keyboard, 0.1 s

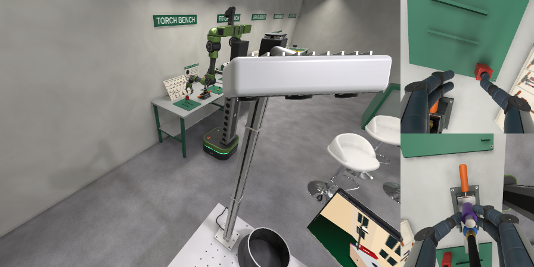R 120 901 2488, 6 100 -3, 76 -7 -64, 14, tips 0 -15 144, 12 18 146, -12 15 146. L -148 953 2285, 1 100 0, -85 1 52, 47, tips 0 32 146, 12 -32 146, -12 -31 146. Base. Camera 1866, 1 59 81, 100 -1 0

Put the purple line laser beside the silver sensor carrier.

R> f2 x14 index 0 0 -1 L> x1
